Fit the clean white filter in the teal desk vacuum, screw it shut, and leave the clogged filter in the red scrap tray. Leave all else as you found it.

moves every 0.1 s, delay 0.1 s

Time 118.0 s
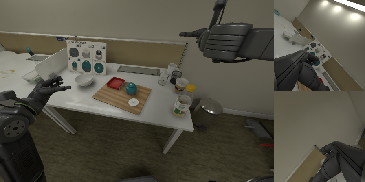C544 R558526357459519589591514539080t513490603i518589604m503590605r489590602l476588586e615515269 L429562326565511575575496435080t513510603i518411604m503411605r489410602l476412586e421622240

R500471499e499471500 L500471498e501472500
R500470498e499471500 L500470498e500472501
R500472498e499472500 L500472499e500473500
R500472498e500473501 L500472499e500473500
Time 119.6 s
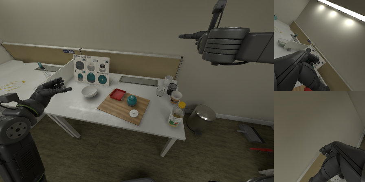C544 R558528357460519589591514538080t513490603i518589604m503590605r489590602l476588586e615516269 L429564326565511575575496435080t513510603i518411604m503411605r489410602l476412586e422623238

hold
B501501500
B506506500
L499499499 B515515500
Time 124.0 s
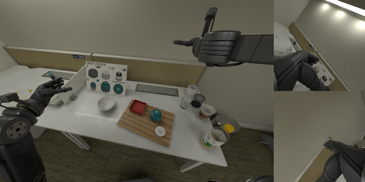C544 R553538359454529584589522541080t512469589i518610590m503611591r489611588l474605570e614518274 L429564326565511575576496435080t513510603i518411604m503411605r489410602l476412586e422623239

R469563502474489511500e494518525
R465570497471488513500e493523527
R460574492469487516500e493528528
R456577486467487519500e492534529
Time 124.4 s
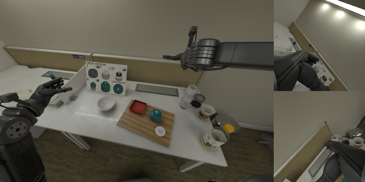C544 R545556360443543570581541541080t512469589i518610590m503611591r489611588l474605570e613522280 L429564326565511575576496435080t513510603i518411604m503411605r489410602l476412586e422623239

R453578480465488523500e492538528
R450576474464490527500e492545527
R449572470463492530500e492549524
R449566467462495533500e491556521
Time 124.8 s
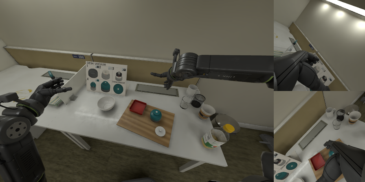C544 R527585353421548539559576526080t512469589i518610590m503611591r489611588l474605569e609538291 L429564326565511575576496435080t513510603i518411604m503411605r489410602l476412586e422623238

R451560467462499536500e493561515 Le500501501
R455555469463504538500e493564509
R460550474464509539500e494567502
R464541482463518541500e494569495
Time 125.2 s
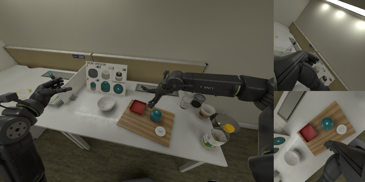C544 R512602343407529523528596493080t512469589i518610590m503611591r489611588l474605569e607552295 L429564326565511575575496435080t513510603i518411604m503411605r489410602l476412586e422623238

R466523501456533547500e492570490
R472496532442555559500e489569486
R490477565423574570500e486567482
R520479585408584579500
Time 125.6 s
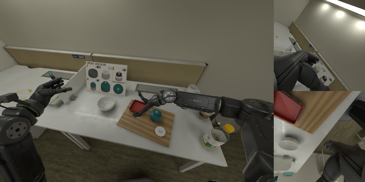C544 R500610343412496547470581449080t512469589i518610590m503611591r489611588l474605569e605574293 L429564326565511575575496435080t513510603i518411604m503411605r489410602l476412586e422623238

R552502585401584585500
R578534570401582587500e485559466
R590562545408579585500e485555463
R588575520421574574500e484548464
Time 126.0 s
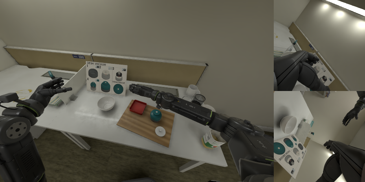C544 R517612374486543589411455508080t512469589i518610590m503611591r489611587l474605569e599598283 L429564326566511575575496435080t513510603i518411604m503411605r489410602l476412586e423623238

R572572499437565555500e481542468
R552557485451551533500e477535476
R532540478461535514500e474528484
R518526475468521503500e473523490
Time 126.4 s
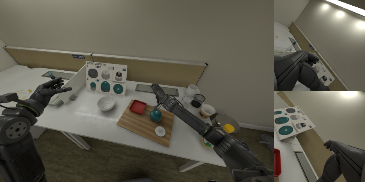C544 R540636373494590544480456587080t512469589i518610590m503611591r489611587l474605569e593610274 L429564326565511575575496435080t513510603i518411604m503411605r489410602l476412586e422623239

R509518473473511498500e474519494
R504512473477505497500e476515496
R501508475480501497500e479512497
R500506478483499498500e483509498
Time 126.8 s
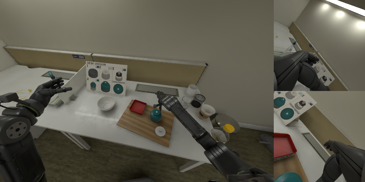C544 R544643364498599515493485599080t512469589i518610590m503611591r489611587l474605569e586615271 L429564326565511575575496435080t513510603i518411604m503411605r489410602l476412586e422623239

R499504483487498498500e487506499
R499502489492498499500e491504500
R499500494496499499500
hold
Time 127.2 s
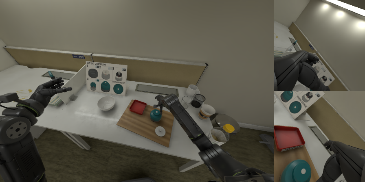C544 R543644359500600501491499600080t512469589i518610590m503611591r489611587l474605569e583617271 L429564326565511575575496435080t513510603i518411604m503411605r489410602l476412586e423623239

hold
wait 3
R501499498
hold
hold
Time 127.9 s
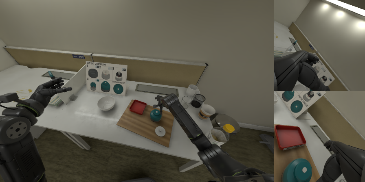C544 R543644358500600500491500600080t512469589i518610590m503611591r489611587l474605569e582617271 L429564326565511575575496435080t513510603i518411604m503411605r489410602l476412586e422623238

R500499499
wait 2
R499503498500506500500t500504505i500495504m500495504r500495504l501496505
R498508497500512500500
R497513495500518500500t500504504i500496504m500495504r500495504l501496505
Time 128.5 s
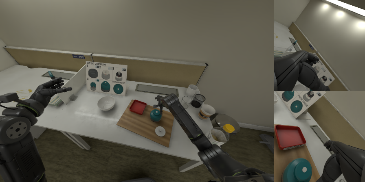C544 R543645358500600500493500600080t512471591i518608592m503608593r489609589l475604572e581618270 L429564326565511575575496435080t513510603i518411604m503411605r489410602l476412586e422623238

R497516495500522500500i500497503m500497503r500496503
R496518494500524500500t500502501m500498502
R496518494500525500500i500498501
R495517495501524500500i500497501m500498501e470510494
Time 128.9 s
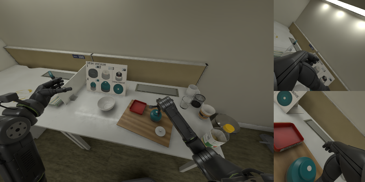C544 R542649357500600500514500599080t512474594i518604595m503605596r489604593l475601575e576621269 L429564326565511575575496435080t513510603i518411604m503411605r489410602l476412586e423623239

R496518495501523500500t500506503i500493503m500496501r500497502l501497503e455513488
R497523496500516500500t500503502i500498502m500497502e458511486
R499530496t500505503i500499501m500498501r500498502
R500531497t501515507i500494503m500495502
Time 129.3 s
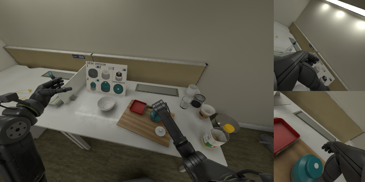C544 R541655355499600500539500592080t512478596i518599597m503601598r489602595l476599577e564624265 L429564326565511575576496435080t513510603i518411604m503411605r489410602l476412586e422623239

R501527499t500500501i500497502m500497502r500497502l500497502
R501517499t500502502i500493505m500493506r500491505l500492506
R500508499501499500500t500504503i500492505m500491506r500488506l500490508
R500502499i500489505m500488504r500489505l500490507
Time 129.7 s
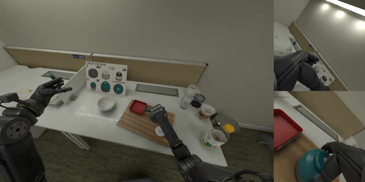C544 R541665355500600499541501591080t512483600i517595601m503596602r490596599l476593582e560625263 L429564326565511575575496435080t513510603i518411604m503411605r489410602l476412586e423623238

R500500499500500500500t500507503i500493503m500494502r500490502l500496503
Rt500501501i500501500m500496501r500496501l500498501
Rt500515504i500495502m500496501r500497500l500498501
Rt501530505i500485504m500491501
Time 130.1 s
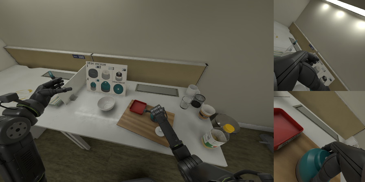C544 R541665355500600500541500591080t512488603i518592603m503589605r490586602l476586587e560625263 L429564326565511575575496435080t513510603i518411604m503411605r489410602l476412586e423623238

Rt502542502i499477504m500487501
Rr500494501
Ri499478504m500485500r500493501l500499501
R501503500
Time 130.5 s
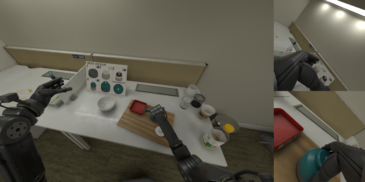C544 R541665355500600499541501591080t513491604i518589604m503588605r489585602l476584588e560625263 L429564326565511575575496435080t513510603i518411604m503411605r489410602l476412586e423623239

R501506500t501540501r501493501
R501510499
R501514499
R501515500500492500500e514499500
R501515499500477500500e534496501
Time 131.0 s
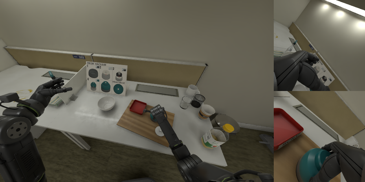C544 R541666356500600500541500591080t512490603i518589604m503588605r489584602l476583588e560625264 L429564327565511575575496435080t513510603i518411604m503411605r489410602l476412586e423623239

R502514499500463500500t501542501i499480504m501487501r501494501e548493502
R501514499499454500500e552489503
R501514500500450500500t497542501e550484507
R501513500500449500500
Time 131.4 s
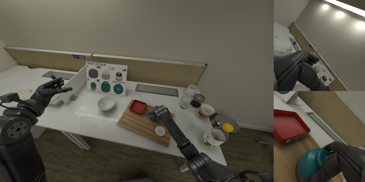C543 R541666357500600500511500599080t518490604i515590604m501587604r488583602l476583588e572623266 L429564327566511575575496435080t513510603i518411604m503411605r489410602l476412586e423623240

R500514500500445500500
R501514500499438500500
R502514500499431500500
R503513500499428500500
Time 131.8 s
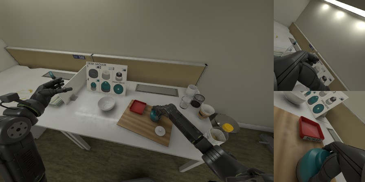C543 R540666356500600500452500588080t514489603i516589604m501587605r489583602l476583588e587615272 L429564327565511575575496435080t513510603i518411604m503411605r489410602l476412586e423624240

R502513501500427501500
R501513501500426501500
R500508501500437502500t498522504i500490503m501494501r500498500
R500501501499458501500t498500500i499500500m499500500r500501500
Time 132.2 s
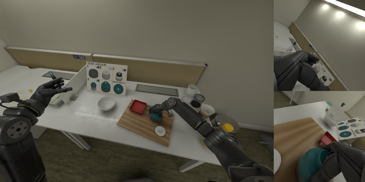C543 R541666356501600500404501526080t517489603i517589604m502587605r489583602l476583588e588605286 L429564327565511575576496435080t513510603i518411604m503411605r489410602l476412586e423624240

R500497500499479501500t498499500i500500499m500501500l500501500e490489517
R500497500t498500500i500501499m500502500r500502500l500502499
R500496499500499500500t497500500i500502499m500503500r500503500
R500497498t498500500i500503499m500503500r500504500l500503499
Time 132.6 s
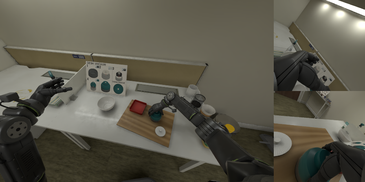C544 R541666355500600500401500490080t517485602i517591603m502588605r489584602l476584588e582601292 L429564327565511575575495435080t513510603i518411604m503411605r489410602l476412586e422623238

R500498498500514500500t497494496i500508495m500508496r500512496l500510493
R500500499500536500500t499490493i500511492m501511493l501510493
R501500499500557500500t498493495i501509494m501509494r500509495
R501499498501568500500t497498498i501503498m501505497r500507496e532518456
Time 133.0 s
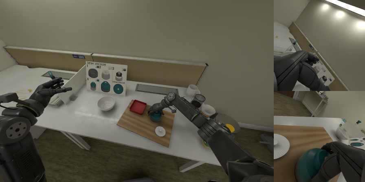C544 R541665355501600499400501503080t514479598i517598599m502596601r489594600l477591584e586602289 L429564326565511575575496435080t513510603i518411604m503411605r489410602l476412586e423623238

R500498498501572501500t497501501i501499502l499503497
R498498498502572501500t498500500i500498502l499503497
R498498500502573501500t501501500
R499498500503574500500
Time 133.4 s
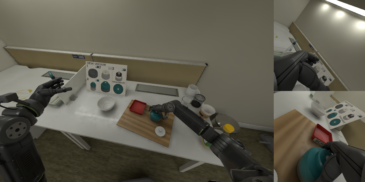C544 R541666354501600498439502579080t511477597i518601598m503601598r489601596l477594581e592611273 L429564326566511575575496435080t513510603i518411604m503411605r489410602l476412586e422623239

R500498501502575500500
R501498500502575499500
R501498499502563499500t500506503i500493504m500495504r500494504l499491506
R501499499502542499500t500511506i500488507m500489507r500488506
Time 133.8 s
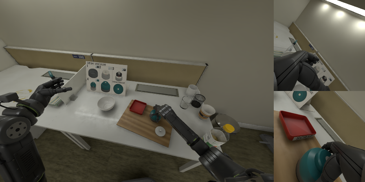C544 R541665355499600499507502600080t513479597i518600598m503601598r489601596l477594581e580619268 L429564326565511575575496435080t513510603i518411604m503411605r489410602l476412586e422623239

R501499499501521499500t500511506i500487507m500488506r500487506l500492505
R501500499500509499500i500488504m500487503r500488503l500498501
Rt500506502i500499500m500495501r500497501
R501500498500501499500t501508502i499496501m500500501r500497500
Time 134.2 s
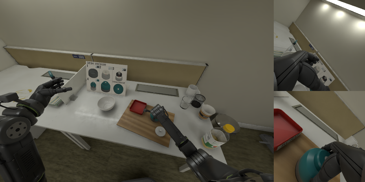C544 R541665355500600500543500590080t512488603i518589604m503588605r489586602l477582589e570623267 L429564326565511575575496435080t513510603i518411604m503411605r489410602l476412586e423623238

R500501498500499500500t501524504i499490503m500497501
R501502499500498500500t501537503i499480505m500491501
R501503500500485500500t501541502i499476505m500487501
R501503500500464500500t501542501i499473505m501485501r501493501
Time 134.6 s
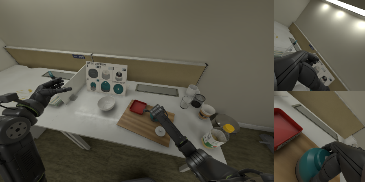C544 R541665355500600500542500591080t512492604i518591604m503589605r489585602l477582589e571622268 L429564326565511575575496435080t513510603i518411604m503411605r489410602l476412586e423623239

R501504500500443500500l499500500
R501504499500431500500
R500504499500427500500t502543501i499475504m501487500
R501504498500426500500
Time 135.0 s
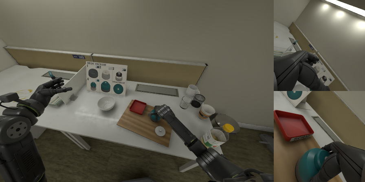C544 R541665356501600500483500599080t512490603i518590604m503588605r489584602l477581590e587616271 L429564327566511575575496435080t513510603i518411604m503411605r489410602l476412586e422623239

R501504499499426501500
R502504500499427501500
R501503500500427501500
R501503500500426502500
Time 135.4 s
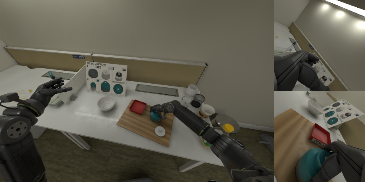C544 R541665355502600499416502554080t513491604i517589604m502588605r489584602l477581590e593604282 L429564327565511575576496435080t513510603i518411604m503411605r489410602l476412586e422623239

R500503500500438502500
R499503499500459502500
hold
Rt499544501i500476504m501488501
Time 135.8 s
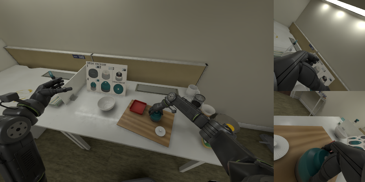C544 R541664355500600500400500494080t514490604i518589604m503587605r489583602l477581589e584600292 L429564327565511575576496435080t513510603i518411604m503411605r489410602l476412586e423623239

hold
hold
R499502499500499500500t498533503i499482504m501491501r500497500
R500501499500498500500t499511503i500494502m500497501r500499500l500501500
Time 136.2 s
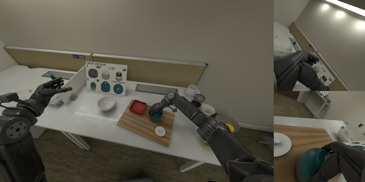C544 R541664355500600500400500491080t513490604i518589604m503588605r489583602l477581589e584600292 L429564326565511575575496435080t513510603i518411604m503411605r489410602l476412586e422623239

Rt500499500i500501500m500501500r500501500
R500501499500503500500t500499500m500501500r500501500
R500501499500524500500t500499499i500501499m500502500r500502500l500502499
R500501499500546500500t500498499i500501499m500502499r500503500l500502499
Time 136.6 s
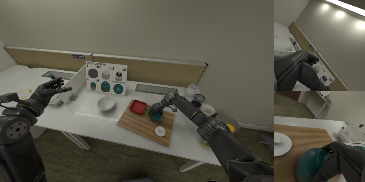C544 R541665355500600500400500492080t513487602i518592603m503589605r489584602l477582589e585601291 L429564326565511575575496435080t513510603i518411604m503411605r489410602l476412586e423623239

R500500498500564500500t500495497i500508495m500507496r500508499l500505497
R500498498501571501500t500491495i499511492m500511494r501512495l500513492
R498498497501573501500t497493496i499508495l500512492
R496497499502573502500t499496498i499502499r500509495
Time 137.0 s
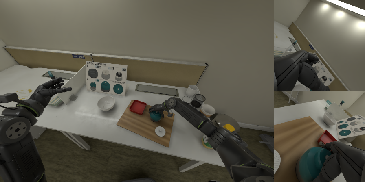C544 R542665355502600498418503557080t513481599i518600598m503598601r490594600l476591583e595605279 L429564326566511575575496434080t513510603i518411604m503411605r489410602l476412586e422623238

R496497500503574501500t500499499i500499501l500504497
R498497501503575501500l500503497
R500497501503575500500l500502498
R501498500502572499500t500502501i500497502m501496502r500497502l500497502
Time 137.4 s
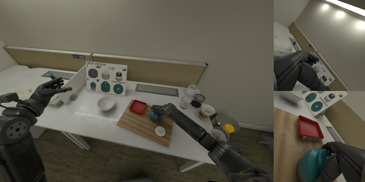C544 R540665354500600498475502597080t513479597i518600598m503601599r489601596l477596579e589613271 L429564326565511575575496435080t513510603i518411604m503411605r489410602l476412586e422623239

R501498500502553499500t500509505i500491506m501490506r500491505l500492506
R500499499501532499500t500512506i500488507m500487506r500487506l500490507
R500499499501514499500i500486506m500487504r500488504
Ri500496501m500494501r500491502l499496502
